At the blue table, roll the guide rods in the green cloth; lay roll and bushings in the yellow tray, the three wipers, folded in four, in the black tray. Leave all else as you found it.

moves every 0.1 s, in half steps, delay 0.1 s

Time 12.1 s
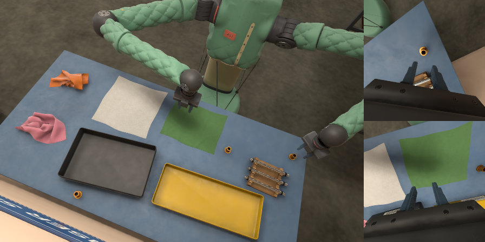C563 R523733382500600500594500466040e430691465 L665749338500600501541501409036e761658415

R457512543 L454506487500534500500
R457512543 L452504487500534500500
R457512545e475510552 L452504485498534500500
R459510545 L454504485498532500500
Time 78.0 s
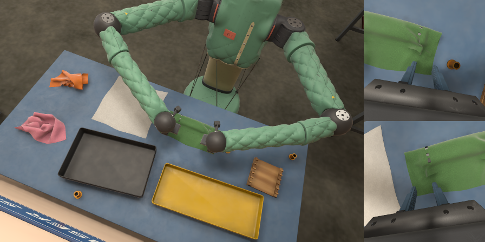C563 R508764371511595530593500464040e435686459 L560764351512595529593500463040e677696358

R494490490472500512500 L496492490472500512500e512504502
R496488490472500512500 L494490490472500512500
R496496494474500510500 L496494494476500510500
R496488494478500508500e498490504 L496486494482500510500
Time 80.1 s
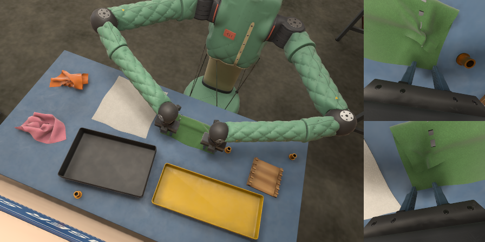C563 R504773368500600500593500464040e430687466 L559773347500600500593500464040e683698359

hold
hold
hold
L502498502
R502500502 L502500502
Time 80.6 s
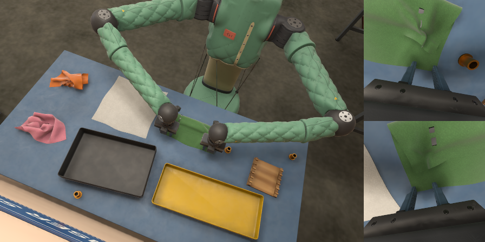C563 R504774368500600500593500464040e430688466 L559774346500600500593500464040e683699359

R502502502 L502502502
R502504502 L502504500
R502504502 L502504500
hold
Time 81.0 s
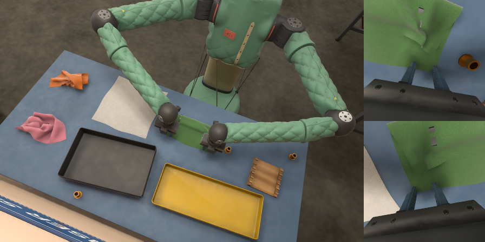C563 R504775368500600500593500464040e430688466 L559775346500600500593500464040e683699359

hold
hold
R502504502502500500497 L502504502500500500497
R504502500 L500504502
L500502502
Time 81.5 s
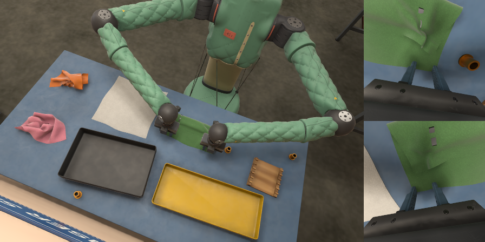C563 R504775368500600500593500464040e430689466 L559775347500600500593500464040e683699359

R504502500500500500497 L500502502500500500497
R504502502 L498502502
R504502502500500500497 L498502504500500500497
R506502502
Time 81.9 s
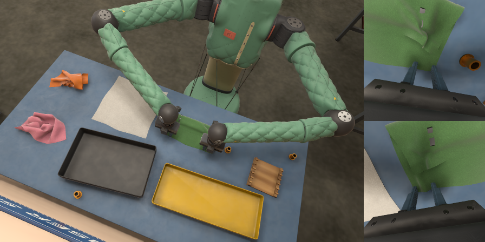C563 R505775367500600500593500464032e431689465 L558775347500600500593500464032e682699358

R506502500500500500497 L500502502500500500497
L498502502
R504502502500500500497 L498502504500500500497
R506502502
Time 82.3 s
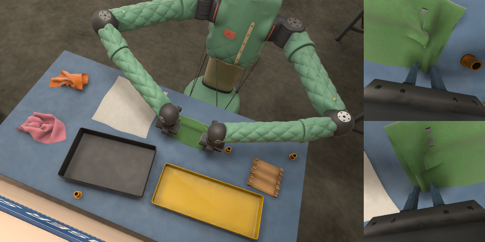C563 R505775367500600500593500464027e431689465 L557775347500600500593500464027e682699358

R506502500500500500497 L500504502500500500497
L500504502
R504502500500500500497 L500502504500498500497
L498502504
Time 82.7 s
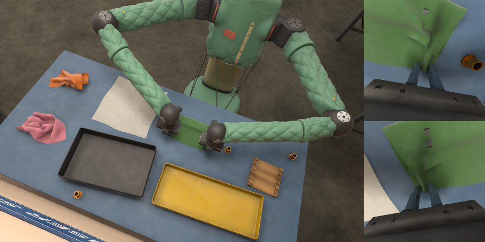C563 R506775367500600500593500464021e431689464 L557775347500600500593500464021e681700358

R504504502500500500497 L498502502502500500497
R506502502
R506502500500500500497 L500504504500500500497
R506502500 L498502504
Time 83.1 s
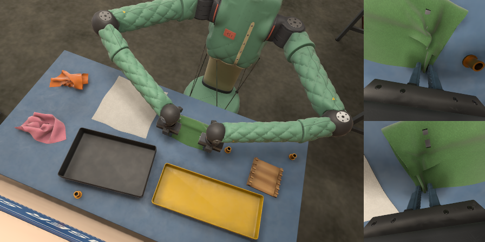C563 R507775367500600500593500464016e431689464 L556775347500600500593500464016e681700358

R506502500500500500497 L498502504500500500497
hold
R506502502500500500497 L500504504500500500497
L498502504
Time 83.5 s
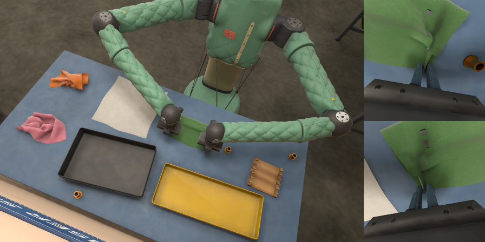C563 R507775366500600500593500464010e432689463 L556775348500600500593500464010e680700358

R504502502500500500497 L500502502500500500497
hold
R502502502500500500497 L502504502500500500497
hold
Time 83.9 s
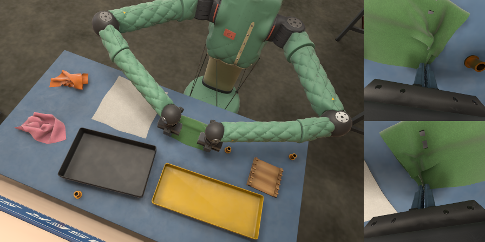C563 R508775366500600500593500464002e432689463 L555775348500600500593500464002e680700358

hold
R500500502 L504500502
R500494502500500502500 L504494502498500500500
R502486504498500502500 L504486504496500502500
R502476506496500504500 L504476506494500502500
R502470508494500504500 L504470506494500502500
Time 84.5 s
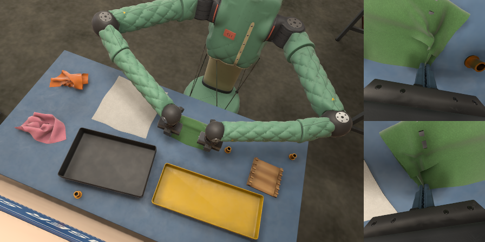C563 R508774366500600499593500464002e432688463 L555774348499600499593501464002e680699358

R504470508494500504500 L504470508494500502500
R504472510494500504500 L504472508494500502500
R504472510494500504500 L504474508494500502500
R504474510494500504500 L506474510494500502500
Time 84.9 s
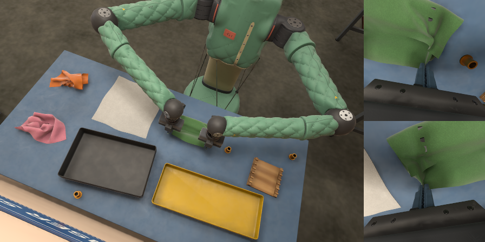C563 R509768368498600495593500464002e431686466 L555768349497600494593500464002e682697358

R506474512494500504500 L506474512492500502500
R506474514494500502500 L506474512492500502500e500486502
R506476514494500502500e500490504 L506476514494500502500
R506476514494500504500 L508476516494500502500
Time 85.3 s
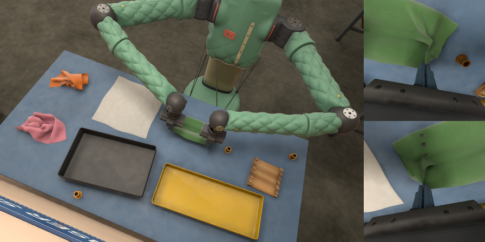C563 R509763370496599490593500464002e430683469 L556763351496599489593500464002e684693359

R508476516492500504500 L508476516494500502500
R508482518492500504500 L508482518492500502500
R506478518494500502500 L508480516492500504500
R508478518494500502500 L510480518494500504500
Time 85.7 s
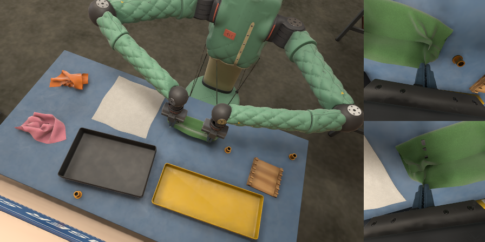C563 R511759373494599485593500464002e429680472 L557759355494599484593500464002e685690360

R510480520494500504500 L510480518494500502500
R508482520494500504500 L510480520492500502500
R508484520494500504500 L508482520492500502500
R508484522492500502500 L510484522494500502500
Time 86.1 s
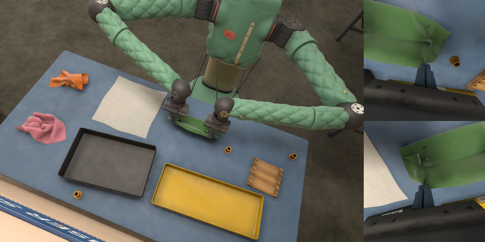C563 R512756377492598480593501464002e427679475 L558756358492598479593500464002e688688361

R510484522492500504500 L510486522494500502500
R510488522494500504500 L510488522494500504500
R510490522494500504500 L510490522494500504500
R510492522494500502500 L512492522494500502500
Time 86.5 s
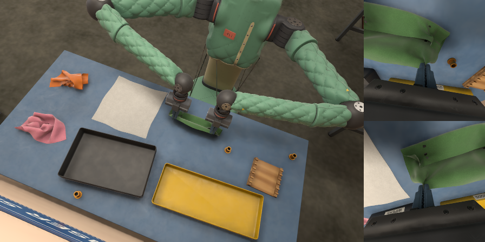C563 R513753381490596475593501464002e426678477 L560753363490596475593500464002e690686361

R510492524494500502500 L512492524492500502500
R510492524494500502500e500494504 L510492524492500502500
R510492526494500504500e498498504 L510492524494500502500
R510494524494500504500e498502502 L512494524494500502500
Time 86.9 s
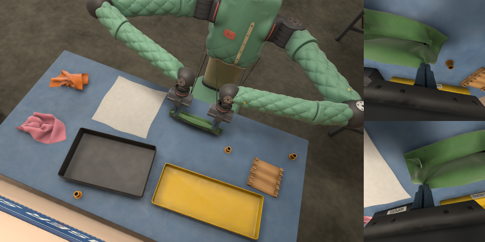C563 R515752386488595470593500464002e425677480 L561752368488595469593500464002e691685362

R510498524494500502500 L512498524494500502500
R510498524494500502500 L510500524494500502500
R510502526494500504500 L510502524494500502500
R510502524496500504500 L512502524494500502500e500502500
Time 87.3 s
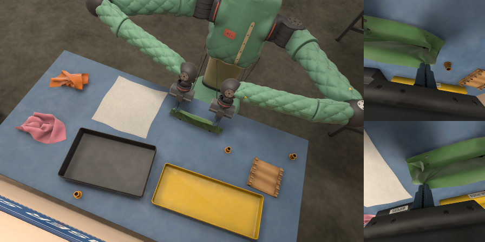C563 R517752391487593466593500464002e424677483 L563752373487593465593500464002e692685362

R510502524496500502500 L512502524496500502500e500502500
R510500520496500502500 L510502520496500502500e498502500
R508500516496500502500 L508500516496500502500e500508498
R506500512 L506500510e500508498
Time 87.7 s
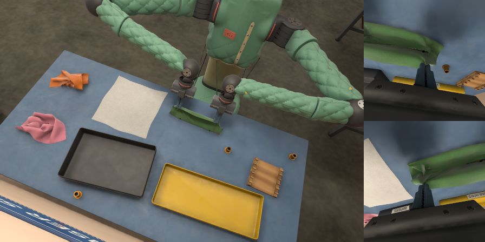C563 R519753396485591462593500464002e423678484 L565752377485591462593500464002e692684362

R504498508498500502500 L504498506498500500500
hold
hold
L504498502
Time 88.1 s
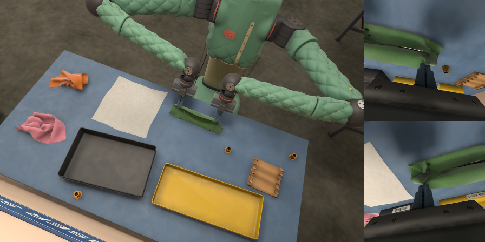C563 R519753397484591461593501464002e423678484 L565753379485591460593500464002e692684362

hold
L502498502
hold
hold
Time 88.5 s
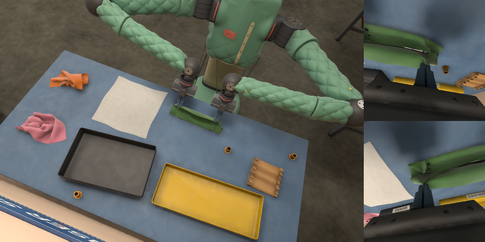C563 R519753397484591461593501464002e423678484 L565753379485591460593500464002e692684362

hold
hold
hold
hold
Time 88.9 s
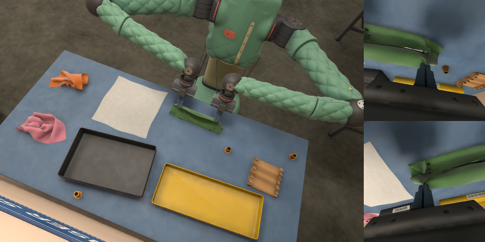C563 R519753397484591461593501464002e423678484 L565753379485591460593500464002e692684362

hold
R502498504 L504498504
R504502508 L504502508
R508506512498500500500 L506506514
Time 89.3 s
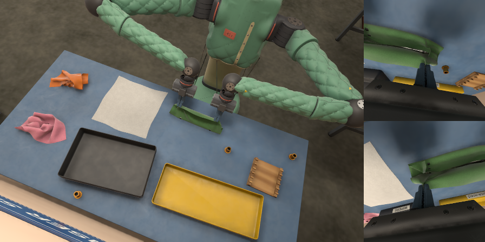C563 R519753397484591461593501464002e423678484 L566753379485591460593500464002e692684362

R510510516 L508510518498500502500
R510512518498500500500 L508512520
R510514518 L508512520
R510514516 L508512520
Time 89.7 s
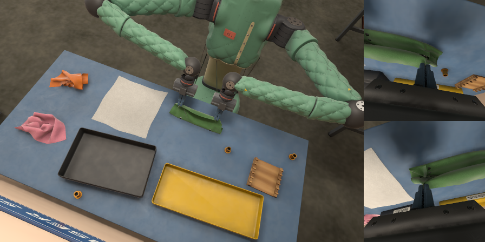C563 R520755400484590460593500464002e423679484 L566755382484590460593500464002e691686362

R510516516 L508516518
R508516516e500508494 L506518516498500500500
R506518514e504506492 L506518514
R506518512e502512492 L506518514500500500500
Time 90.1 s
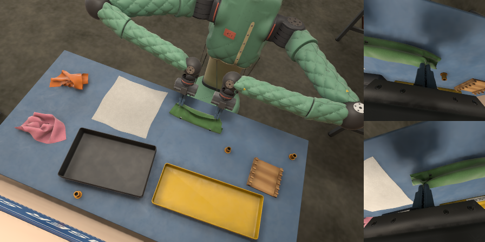C563 R522759403485590460593500464002e423681484 L568759386484590459593500464002e690688361

R506518510 L506520514
R506518510 L506520512502500500500e496514498
R506522510502500500500 L506522510e498512498
R506522510 L506522508502500500500
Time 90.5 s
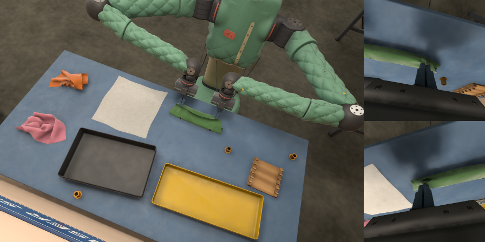C563 R522764405485590460593500464002e423683483 L568764388485590459593500464002e689691360

R504522508502500498500 L504522506504500498500
R504516506502500498500 L504518506
R502514504 L502514506
R502508504502500500500 L502508504
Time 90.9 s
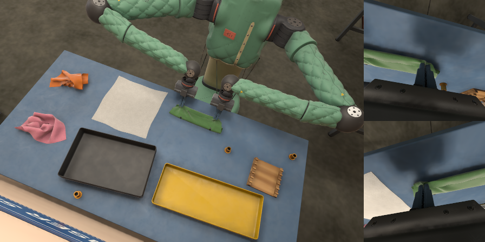C563 R523769407485591461593500464002e423686482 L569769390485591461593500464002e689694360

L502504502502500500500
R504498502
hold
hold
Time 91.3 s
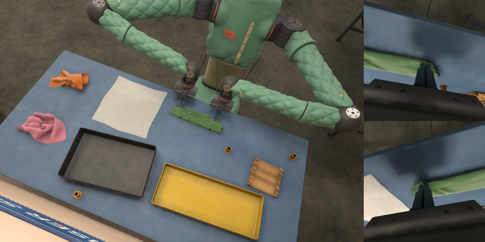C563 R523770407485591462593500464002e423687482 L569770390485591462593500464002e689695360

hold
hold
hold
hold
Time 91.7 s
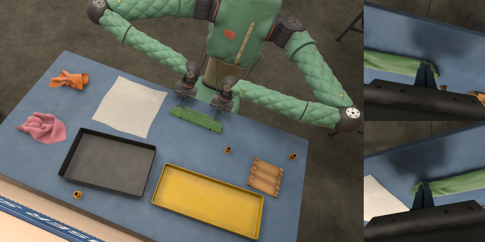C563 R523770407485591462593500464002e423687481 L569770390485591462593500464002e689695360

hold
hold
hold
hold
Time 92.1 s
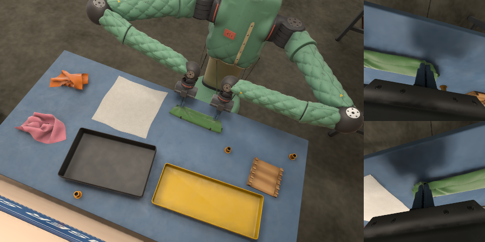C563 R523770407485591462593500464002e423687481 L569770390485591462593500464002e689695360

hold
hold
hold
hold
